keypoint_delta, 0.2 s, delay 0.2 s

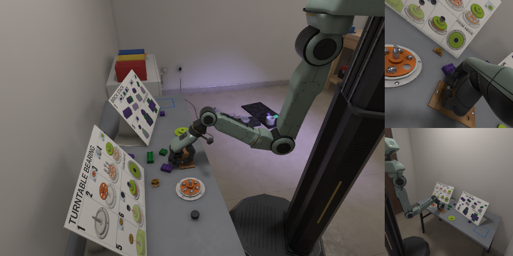R -50 707 751, 0 100 0, -99 0 -17, 4, tips 22 38 128, 25 68 131, 8 52 88, -13 48 78. Base. Camera 716, 0 56 83, 100 0 0

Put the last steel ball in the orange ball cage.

R501484498496499500505499501t501504499i500496498m500500494r500500494 B500500500
